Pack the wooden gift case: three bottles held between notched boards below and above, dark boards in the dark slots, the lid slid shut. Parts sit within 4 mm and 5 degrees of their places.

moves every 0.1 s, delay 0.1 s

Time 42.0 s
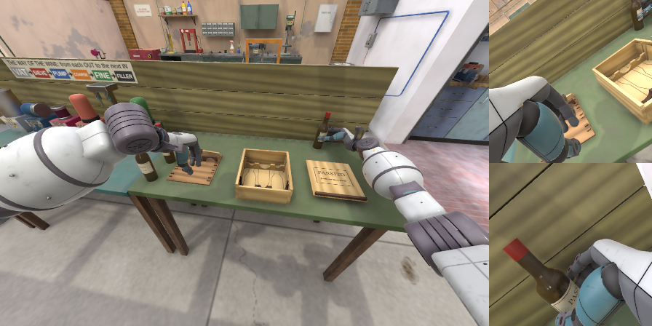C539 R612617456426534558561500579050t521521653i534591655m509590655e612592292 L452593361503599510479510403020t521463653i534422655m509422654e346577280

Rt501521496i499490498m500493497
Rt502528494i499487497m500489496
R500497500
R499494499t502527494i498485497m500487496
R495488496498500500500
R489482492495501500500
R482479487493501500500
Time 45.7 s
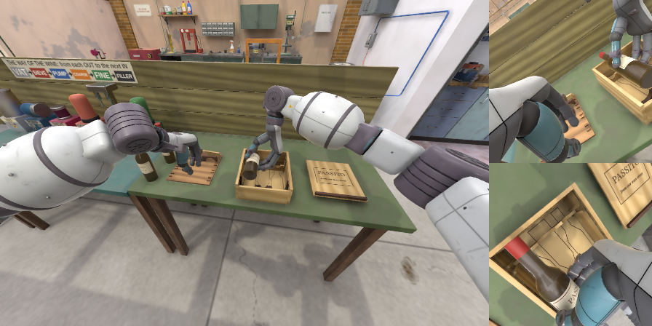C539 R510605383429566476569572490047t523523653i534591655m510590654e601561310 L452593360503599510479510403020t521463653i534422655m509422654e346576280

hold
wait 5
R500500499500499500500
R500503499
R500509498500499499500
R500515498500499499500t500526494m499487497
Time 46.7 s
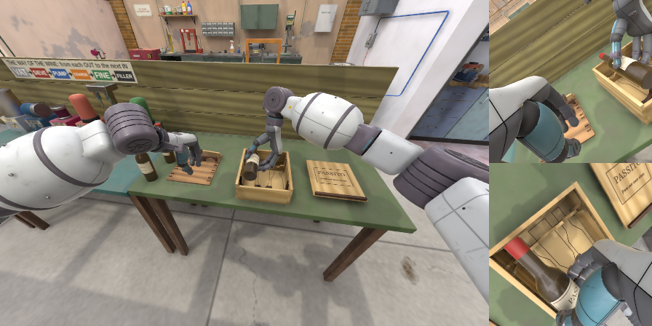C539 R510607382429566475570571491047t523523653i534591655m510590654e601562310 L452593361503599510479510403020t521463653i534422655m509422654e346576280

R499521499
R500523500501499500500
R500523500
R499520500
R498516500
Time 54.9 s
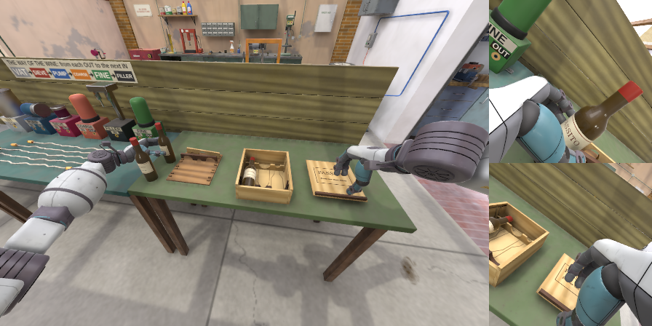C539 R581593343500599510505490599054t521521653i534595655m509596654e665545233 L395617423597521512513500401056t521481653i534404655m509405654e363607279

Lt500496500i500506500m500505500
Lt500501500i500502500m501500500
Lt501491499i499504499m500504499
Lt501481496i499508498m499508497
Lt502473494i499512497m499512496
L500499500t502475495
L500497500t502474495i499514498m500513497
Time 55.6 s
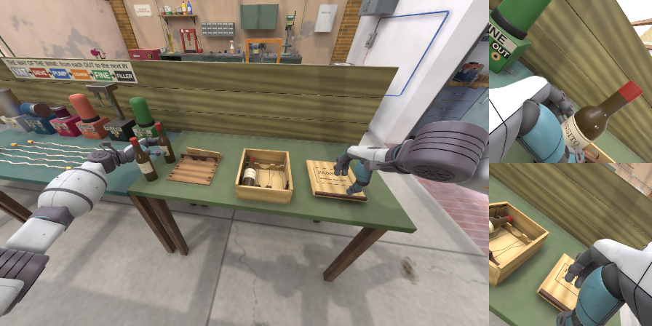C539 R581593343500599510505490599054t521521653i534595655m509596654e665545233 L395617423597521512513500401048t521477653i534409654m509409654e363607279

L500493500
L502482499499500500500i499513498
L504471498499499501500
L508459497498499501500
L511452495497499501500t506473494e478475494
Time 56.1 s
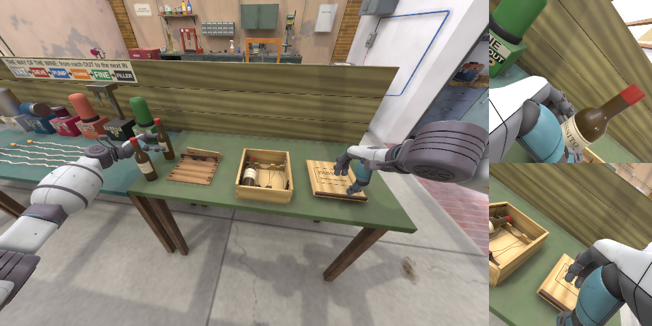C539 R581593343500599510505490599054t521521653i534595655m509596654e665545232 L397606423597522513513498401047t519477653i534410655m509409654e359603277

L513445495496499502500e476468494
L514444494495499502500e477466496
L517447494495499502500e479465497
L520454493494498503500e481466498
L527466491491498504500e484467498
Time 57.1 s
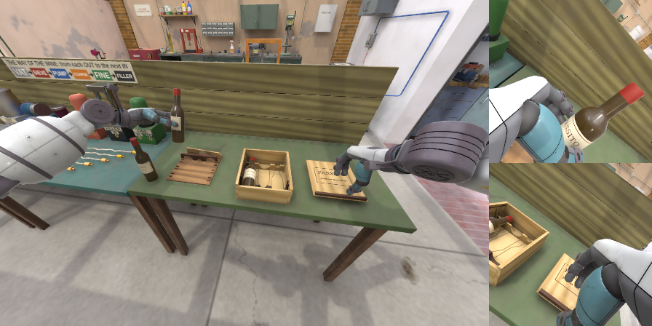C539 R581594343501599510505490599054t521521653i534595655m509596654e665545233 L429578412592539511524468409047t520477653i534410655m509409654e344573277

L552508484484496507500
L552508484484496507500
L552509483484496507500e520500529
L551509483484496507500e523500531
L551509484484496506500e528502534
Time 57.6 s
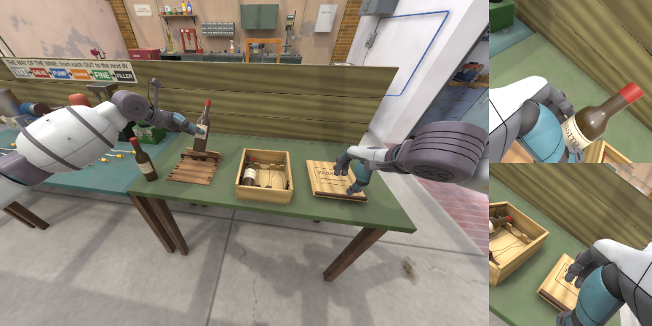C539 R581594343501599510505490599054t521521653i534595655m509596654e665545233 L456585403585552505537447424047t521477653i534409655m509409654e353573290

L552510484484496507500t505474495m499513496e532503536
L552509484484497507500e536502537
L552509484484497507500e539501537
L552509484484497507500e542500536
L553510484484496507500e545500535
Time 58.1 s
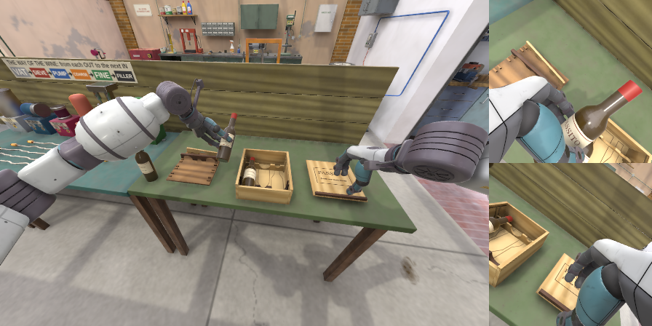C539 R581594343501599510505490599054t521521653i534595655m509596654e665545233 L483591394579562494549432445047t523476653i534408655m509409654e372574309

L552509484485496507500e548499534
L552511484484496507500e550500531
L552510484484496507500e552499529
L552509484485496506500e554499526
L551510484485497506500e555500523
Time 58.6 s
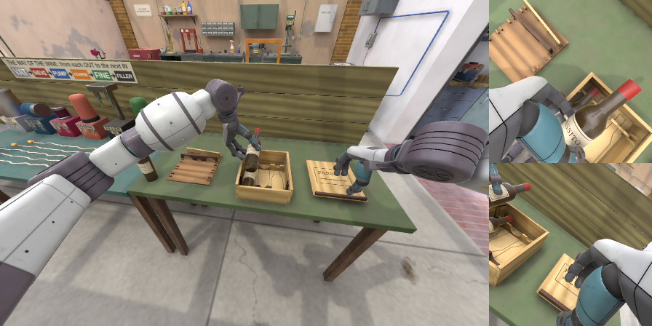C539 R581594343501599510505490599054t521521653i534595655m509596654e665545233 L510598385572567481561426471047t523476653i534408655m509409654e399574325

L548509485485497506500t501475494i498515497e551491521
L541510487487497506500e541485517
L532507491490497505500e532487512
L520506494494498503500e521493507
L510504496497499501500e509494504
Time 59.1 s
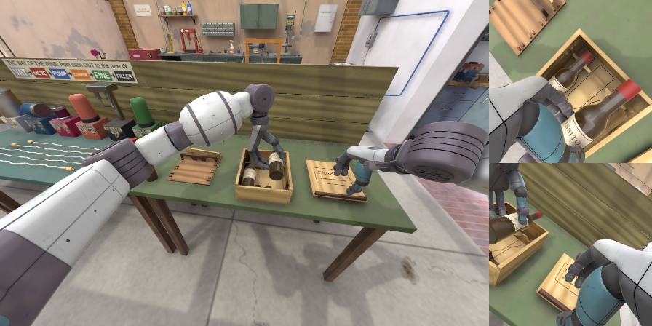C539 R581594343500599510505490599054t521521653i534595655m509596654e665545233 L530603379567568470569428490047t523476653i533408655m509409654e419570333

L503501499e500491502
Le497491501
hold
L499499499t500475494i499515497
hold
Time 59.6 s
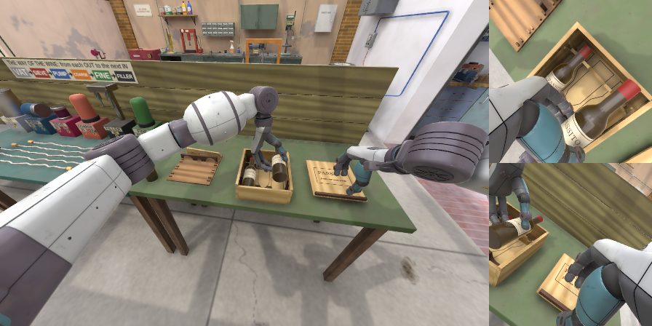C539 R581594343500599510505490599054t521521653i534595655m509596654e665545233 L531604379567568470569428491047t523476653i533408655m509409654e419567334

hold
L499501500501500500500
L499504499
L500510498502500501500
L500515498503500501500
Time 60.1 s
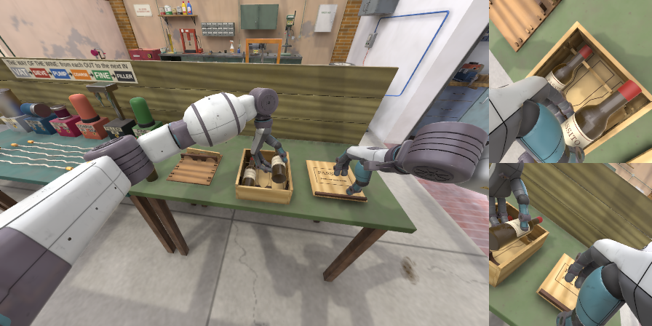C539 R581594343500599510505490599054t521521653i534595655m509596654e665545233 L531607379566569471569429489047t522476653i534408655m509409655e419568333

L500521499
L499524500e499509498
L500524500e499508498
L500521500t500475494
L502516499
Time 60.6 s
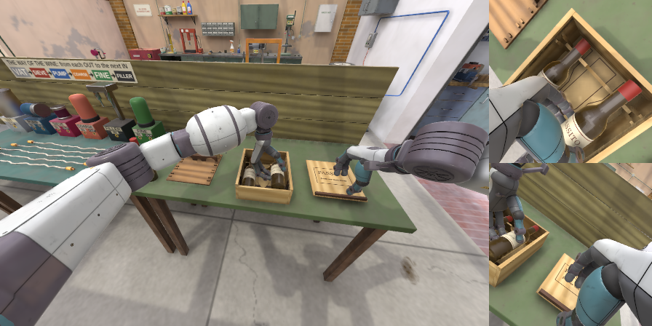C539 R581594343500599510505490599054t521521653i534595655m509596654e665545232 L531619378566570472570429488047t522476653i534408655m509409655e418573332

L503512499
L503508499501500502500
L502506499
L502504500501500503500
L501504500500500503500
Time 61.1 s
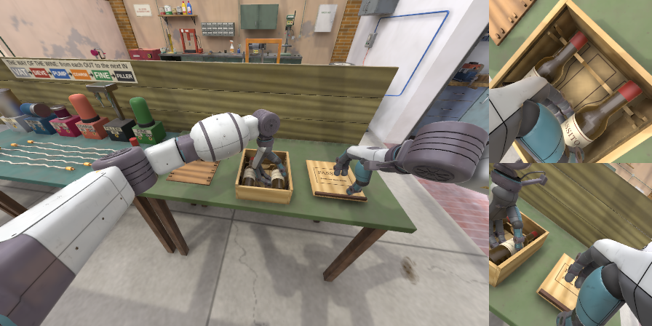C539 R581594343500599510505490599054t521521653i534595655m509596654e665545233 L533625378564572473572431488047t522476653i534408655m509409655e420575332

L501502500500500502500
L500501500
hold
hold
hold
L500500499t499487498i500507499m500507498
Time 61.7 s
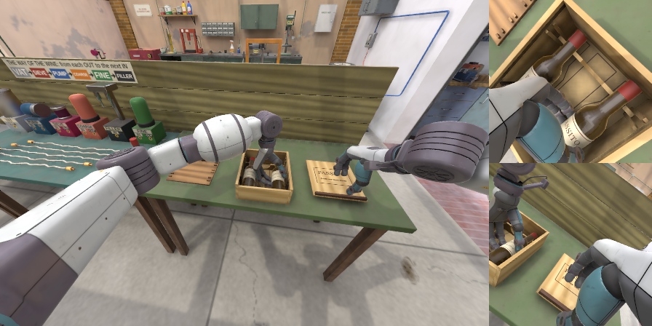C539 R581594343500599510505490599054t521521653i534595655m509596654e665545232 L533626378563573473573433488047t522476653i534408655m509409655e422575332

L499499500t501500500i500501500m500501500
L497497500t500501500i500499500m500499500
L495494501
L493490501t499501500i500499500m500499500
L490486501m500499500
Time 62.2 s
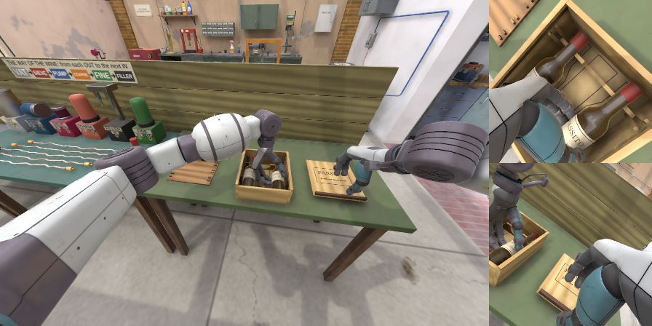C539 R581594343500599510505490599054t521521653i534595655m509596654e665545233 L532624378563573473573433488050t522478653i534406655m509408655e420574332

L488480501500500501500t500503500i500497500m500496500
L487474502i500498500m500495500e490484502
L484469502501501499500m500495500
R500500500 L479468503503502498500m500499500
L471469503505504496500t500499500i500501500m500501500
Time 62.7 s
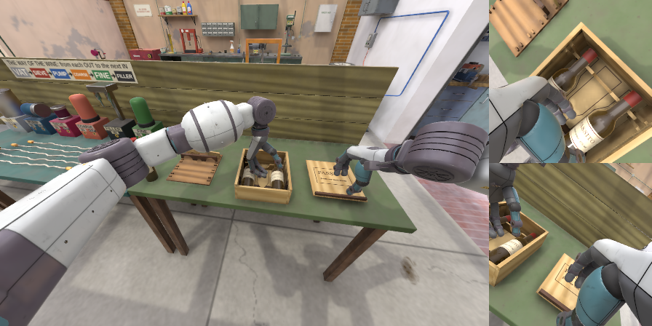C539 R581594343500599510505490599054t521521653i534595655m509596654e665545233 L524610379563573474572432485056t522480653i534404655m509403655e413568332

L462472505506506495500
L454475506508507493500e450491484
L450476506510507492500
L447477506510508492500
L447477506510508492500
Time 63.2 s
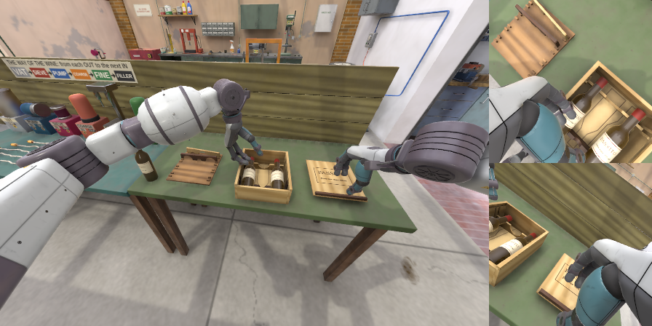C539 R581593343500599510505490599054t521521653i534595655m509596654e665545232 L500596382568569478561429465054t522479653i534405655m509404655e387563323

L448478507510508492500e451495470
L449478507510508492500e453493468
L448477507510508492500e455494466
L448478507510507492500e458495465
L448478507510507492500e461494465
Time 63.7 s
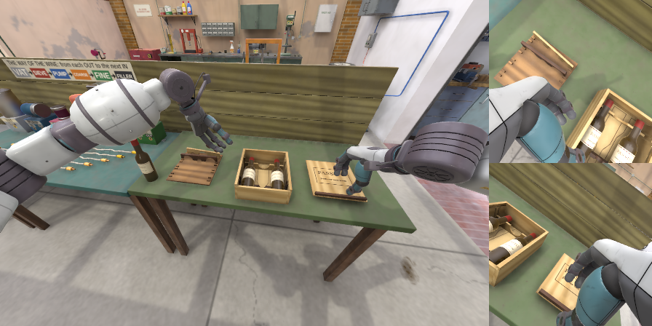C539 R581594343500599510505490599054t521521653i534595655m509596654e665545233 L473584386575564480544430444054t522479653i534405655m509404655e363561306

L448478507511508492500
L448479507511508491500
L448479507510507491500
L447482507510507492500
L446486507511508492500
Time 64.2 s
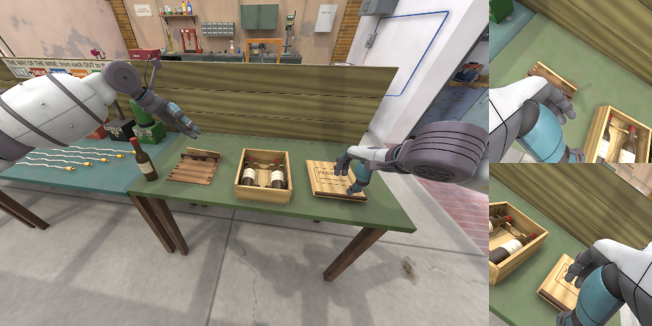C539 R581593343500599510505490599054t521521653i534595655m509596654e665545233 L445572390580556481525438426054t522479653i534405655m509404655e347558288

L445493508511508491500e479496468
L444498508511508491500e482496471
L444502508512508491500e485499474
L444505508512508491500e489503479
L443505509511508491500e493504484
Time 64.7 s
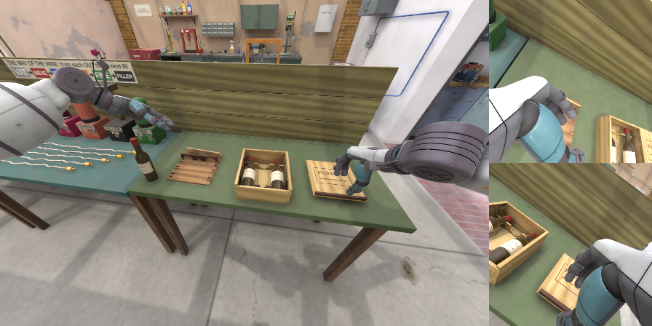C539 R581594343500599510505490599054t521521653i534595655m509596654e665545233 L416570394585548479504453412054t522479653i534405655m509404655e338558274

L444505509511508491500
L444505508512508491500
L444505508512508491500
L444505508511509492500
L445505509511509492500
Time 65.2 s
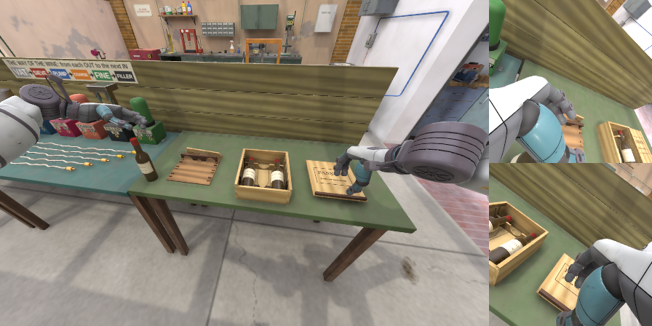C539 R581594343500599510505490599054t521521653i534595655m509596654e665545233 L385572398589539475485474405054t522479653i534405655m509404655e340563275

L447505509511508492500e519510530
L450505508511508492500e524504537
L459508506509508494500
L469513505507507495500
L481520502506506496500
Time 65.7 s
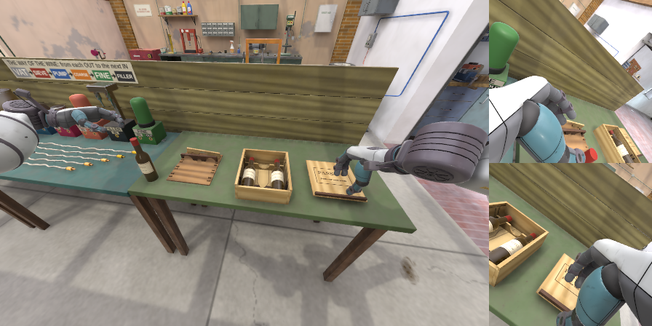C539 R581594343501599510505490599054t521521653i534595655m509596654e665545233 L360576401590532470470495405054t522479653i534405655m509404655e352566293

L494530499504504497500
L505540496502503499500
L514547494
L520551493
L522553492e495529482
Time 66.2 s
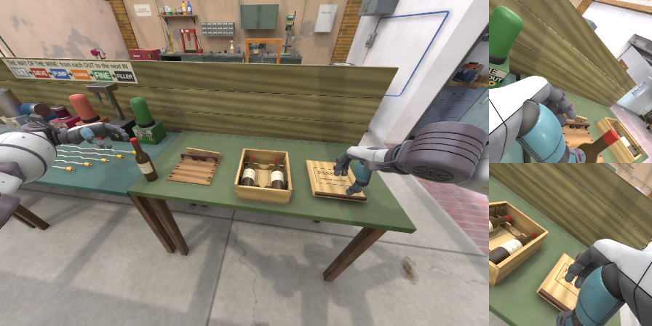C539 R581594343500599510505490599054t521521653i534595655m509596654e665545233 L363598399590531468466500406054t522479653i534405655m509404655e357576295

L520550493
L518544494
L515535495
L510523497
L505513498
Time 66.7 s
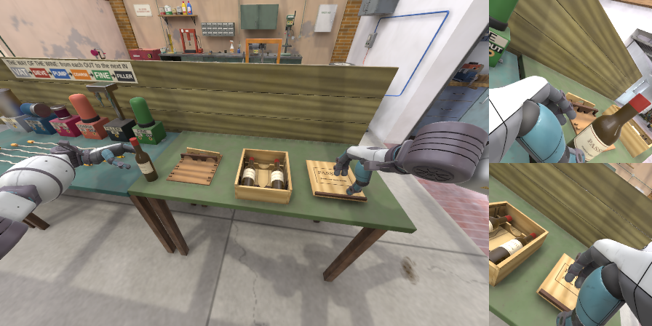C539 R581594343500599510505490599054t521521653i534595655m509596654e665545233 L372618396590531468466500406054t522479653i534405655m509404655e357586289

hold
hold
hold
hold
L501500500t499501500i500499500m500499500
L503501499t499505500i500496500m500496500
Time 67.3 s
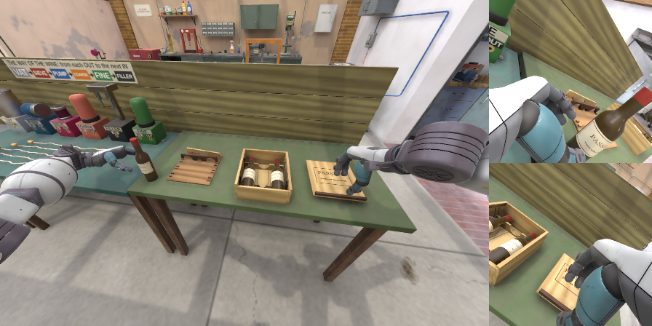C539 R581594343500599510505490599054t521521653i534595655m509596654e665545233 L372619396590531468466500406054t522479653i534405655m509404655e357587289

L506501498t500508500i500492500m500493500
L509501496
L513503495
L517504494t500501500i500499499
L520506493m500499500e490504483
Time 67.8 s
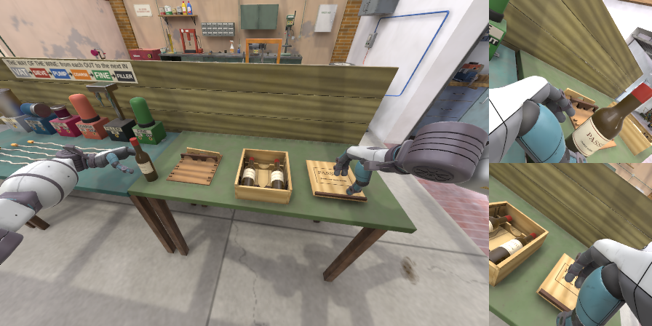C539 R581594343500599510505490599054t521521653i534595655m509596654e665545233 L377620394589531468466500406069t522487653i534397655m509398655e354589283

L520506492
L515505494
L510503496
hold
L501500500
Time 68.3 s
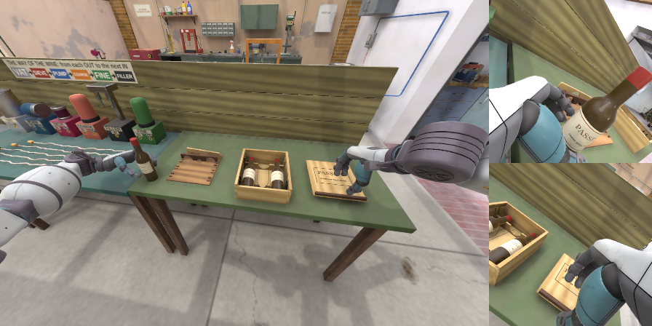C539 R581594343500599510505490599054t521521653i534595655m509596654e665545233 L385623391589531468466500406070t521487653i534397654m509397655e351591277

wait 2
Lt500498500i500502500m500502500
Lt500495500i500506500m500505500
Lt500495500m500505500
Lt500496500i500505500m500505500
Lt500496500i500505500m500505500
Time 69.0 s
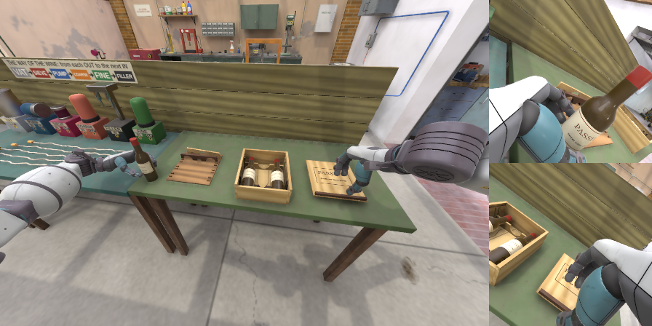C539 R581594343500599510505490599054t521521653i534595655m509596654e665545233 L385622391589531468466500406060t522483653i534402654m509402655e351591277

Lt500496500i500505500m500505500
Lt500496500i500504500m500505500
Lt500496500i500504500m500505500
Lt500501500i500499500m500505500
Lt500492499i499503500m500504499
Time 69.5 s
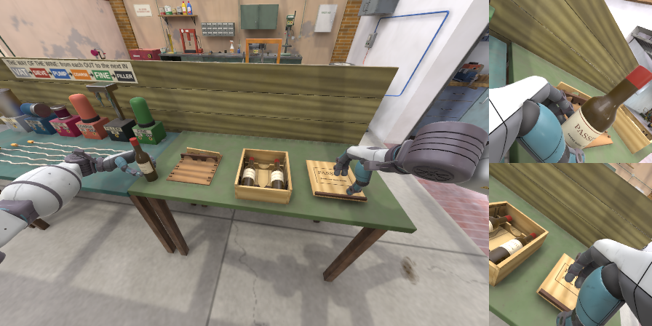C539 R581594343500599510505490599054t521521653i534595655m509596654e665545233 L385622392589531468466500406051t522480653i534407654m509409655e351591277

Lt501481497i499508499m500507497
Lt502472494i499512498m499511496
Lt502474495
L500497500t502473494i499513497m499513496
L501494500500501500500t502474494
L504490500499502501500
L508486500498504502500
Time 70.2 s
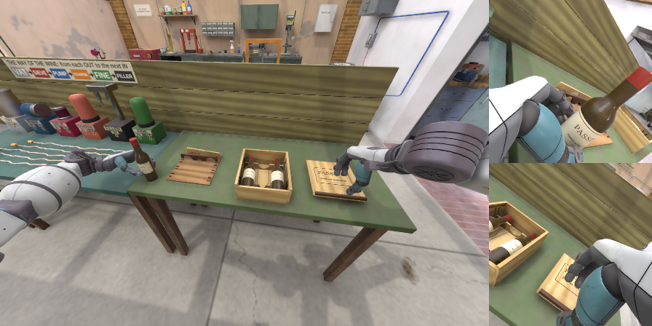C539 R581594343500599510505490599054t521521653i534595655m509596654e665545232 L385621391589531467465500406047t520477653i534409654m508409654e351590277

L514484499497508504500
L520484499495512505500
L525487499494514506500
L527489500493516507500
L529490499493516508500
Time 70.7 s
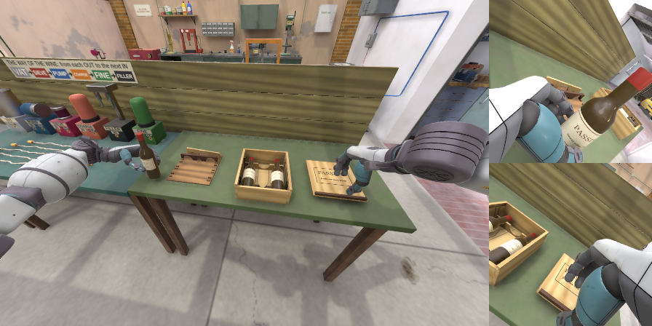C539 R581594343501599510505490599054t521521653i534595655m509596654e665545233 L394615390578535449449488415047t520476653i534409654m508409654e356586288

L530490499493516508500t505474494i499513498m500514496e520488531
L529491498494517508500e522488531
L530490498494517508500e524489531
L530490498495516509500e523489528
L530490498496516510500
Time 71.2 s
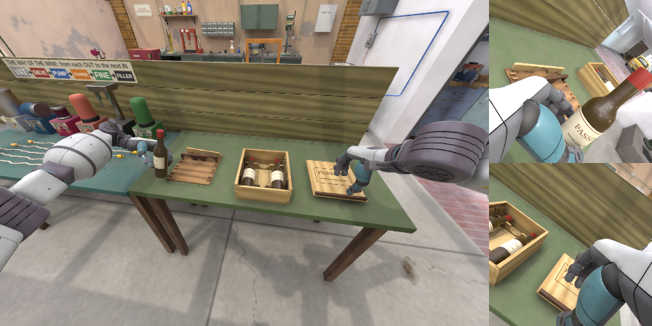C539 R581594343501599510505490599054t521521653i534595655m509596654e665545232 L409611388554537424430470436047t521476653i534409655m509409654e367580303

L531490497497516510500
L532490497497516510500
L531491497498516510500e524486524
L531491497498516510500e523480523
L532490497498516510500e522474522
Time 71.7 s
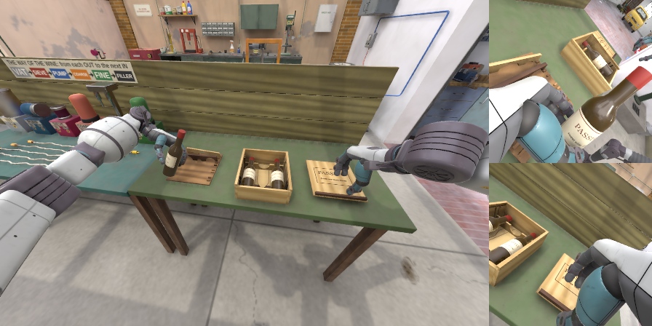C539 R581594343501599510505490599054t521521653i534595655m509596654e665545232 L424608386522539411422453460047t522476653i534409655m509409654e380573315

L532490496499516510500e523475522
L532491496500516510500e522473519
L532491496501516510500e523472519
L531490495502516511500e522471517
L532490495503515511500e523472516
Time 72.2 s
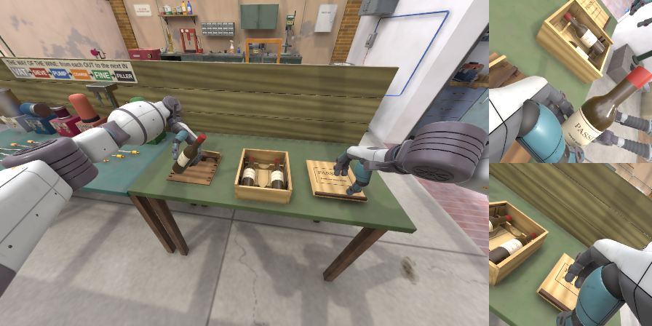C539 R581594343501599510505490599054t521521653i534595655m509596654e665545232 L439604383487539409424437484047t522476653i534408655m509409654e392559326

L532490495504515510500e524472515
L532491495504516509500e527473514
L533491494504516510500e528475512
L533491494504515510500e529476512
L533490493505515509500e528471510
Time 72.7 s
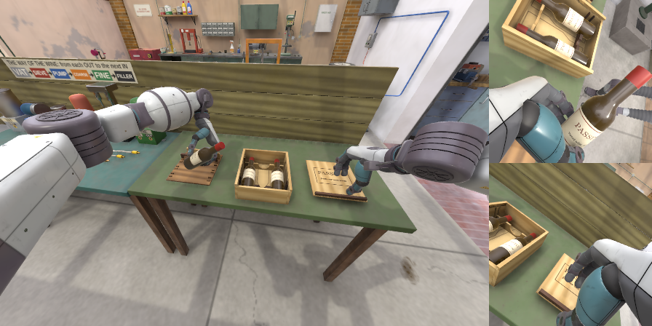C539 R581594343501599510505490599054t521521653i534595655m509596654e665545233 L455600381454539420435424500047t523476653i534408655m509409654e406545333

L532490493506515508500e529465509
L532489493507516507500e531460507
L532490493508516507500e533462506
L532490493508515507500e535461504
L532492494508515507500t501475495i499515497e535468502
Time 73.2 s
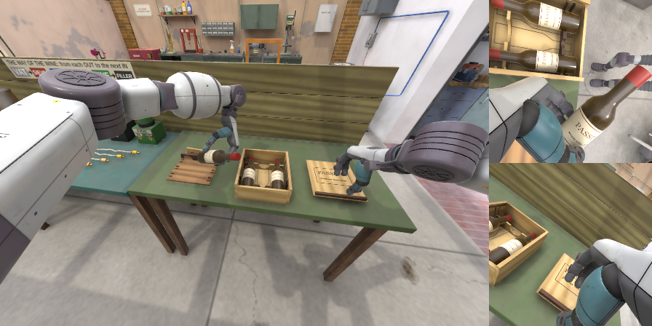C539 R581594343500599510505490599054t521521653i534595655m509596654e665545233 L471595378428538442449414507047t523476653i534408655m509409654e423525337

L531493497509515507500e533477501
L531495500509515506500e532485501
L530500503509515505500e531489500
L530501507510516504500e531491500
L530502510511516503500e530491499
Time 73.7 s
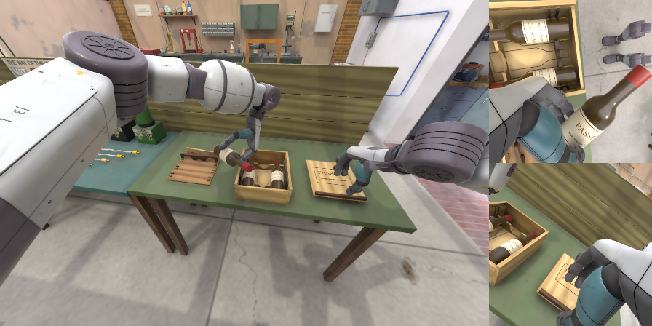C539 R581594343501599510505490599054t521521653i534595655m509596654e665545233 L486594379411536471462408504047t523476653i534408655m509409654e440517337

L530504510510516502500e528495499
L529503510510516502500t500475494e524500500
L529504510511516502500
L529504510511515501500
L529505510511515500500
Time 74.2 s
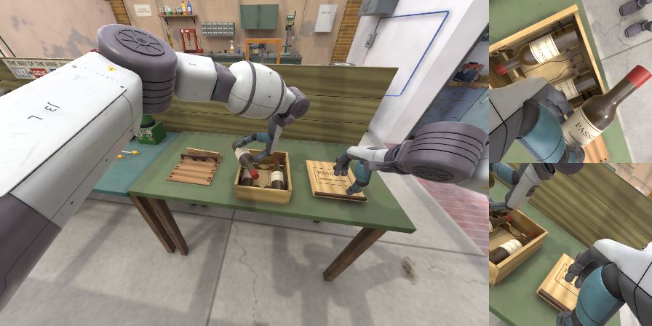C539 R581594344500599510505490599054t521521653i534595655m509596654e665545233 L502597387406534504466406495047t523476653i534408655m509409654e454516336

L529504511511516498500
L529504510511516497500e513493497
L528504510511516497500e512493497
L526504510510515498500e507501499
L522503509508513498500t499475494m500513496e500510502
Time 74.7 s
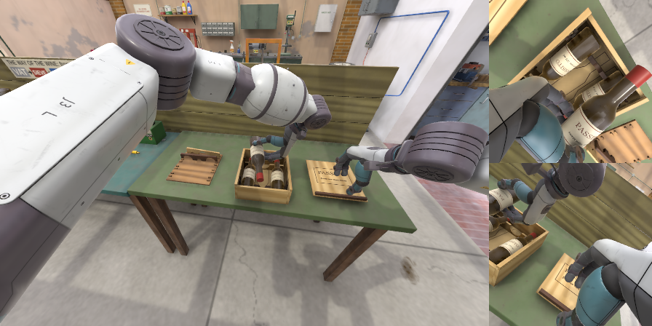C539 R581594343500599510505490599054t521521653i534595655m509596654e665544233 L517599394413532537461409486047t523476653i534408655m509409654e461514335

L517506507506510498500e500510502
L510504505504506499500e500506501
L506502502502504499500e501503501
L502501500e500502501
hold
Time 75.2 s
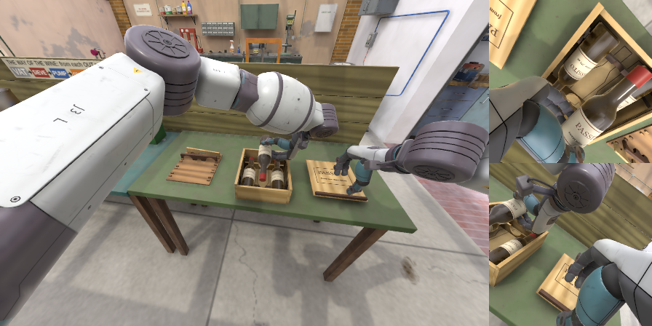C539 R581594343500599510505490599054t521521653i534595655m509596654e665545232 L525601397419530551457411484047t523476653i534408655m510409654e461517336

L500501499500500500500
L500500500
L500499500
hold
hold
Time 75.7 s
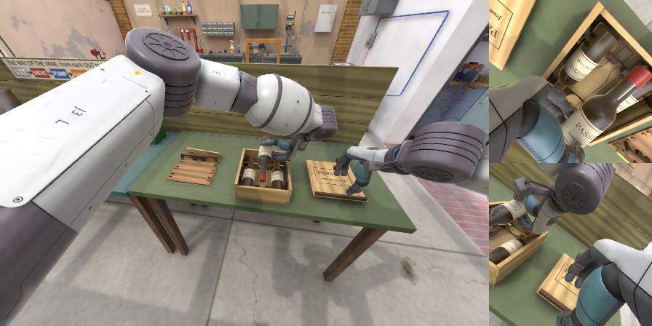C539 R581594343500599510505490599054t521521653i534595655m509596654e665545232 L525602397419530551456412484047t523476653i534408655m510409654e461518336

hold
L501500498
L501502497501500500500t498475495
L501504495505501499500
L501504492509501497500e491504502
L500503490513502495500e486509504
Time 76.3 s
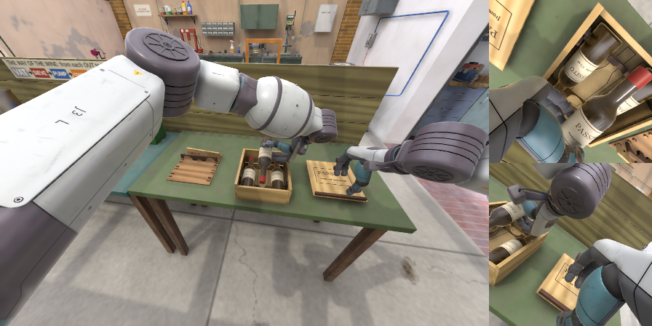C539 R581594343500599510505490599054t521521653i534595655m509596654e665545232 L525603395420528554454414477047t522476653i534408655m510409654e459518336

L499503490516502494500
L497503491515503493500
L498504492511504491500
L497507494506506489500
L496508497500508487500
